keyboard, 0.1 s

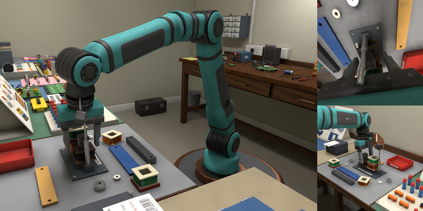R -209 328 654, -8 99 15, -88 0 -48, 68. Base. Camera 390, 0 31 95, 100 -1 0

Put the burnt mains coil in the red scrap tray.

> x21
